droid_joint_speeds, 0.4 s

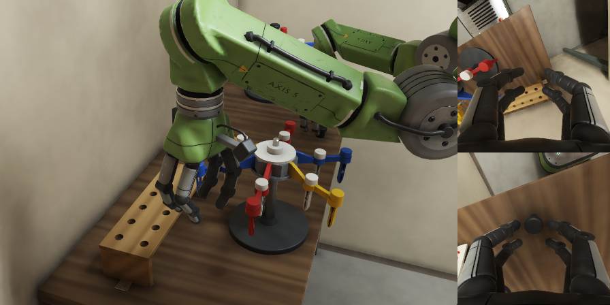R joints 31 -21 43 66 146 108 41, 369 -373 30, 0 0 -100, 29 96 0, 42, tips 19 -29 147, 18 29 147, -18 29 147, -18 -29 147. L joints 17 -17 69 63 116 152 -17, 462 314 233, 0 0 -100, 45 89 0, 31, tips 18 23 147, 18 -24 147, -18 -23 146, -18 23 147. Torso joints 819. Base. Camera 273 814 647, 24 -82 -52, -95 -30 3

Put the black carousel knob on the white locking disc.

[0.00, 0.04, -0.06, -0.04, 0.04, -0.09, 0.04, 0.66, 0.000, 0.000, 0.000, 0.000, 0.000, 0.000, 0.000, 0.000, 0.000, 0.000, 0.000, 0.000, 0.00, 0.00, 0.00, 0.00, 0.00, 0.00, 0.00, 0.76, 0.000, 0.000, 0.000, 0.000, 0.000, 0.000, 0.000, 0.000, 0.000, 0.000, 0.000, 0.000, 0.000, 0.000, 0.000, 0.000]
